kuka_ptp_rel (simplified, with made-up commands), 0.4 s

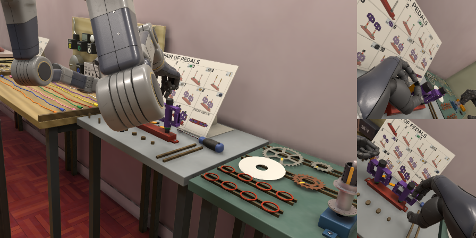R joints 101 34 -135 128 0 -57 42, 381 -108 174, 18 17 -97, 97 15 21, 34, tips 15 22 124, 24 71 125, 6 72 126, -10 41 66, -21 40 59. L joints -10 11 37 60 83 -83 -22, 475 93 133, -10 -99 -5, -99 10 0, 3, tips 18 -33 107, 18 -58 108, 6 -45 64, -10 -43 57, -22 -41 51. Torso joints 692. Base. Camera -272 -741 390, 73 61 -30, 66 -74 9

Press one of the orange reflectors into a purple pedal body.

R: GRIP(34.6)
L: PTP_REL {A1 0.17, A2 0.14, A3 0.04, A4 -0.61, A5 -0.09, A6 -0.09, A7 -0.50}
L: GRIP(6.2)
L: SET_thumb({thumb_x -0.9, thumb_y 13.0, thumb_z 4.8})
L: SET_index({index_x -1.2, index_y -11.9, index_z 4.7})
L: SET_middle({middle_x 0.0, middle_y 0.0, middle_z -1.1})
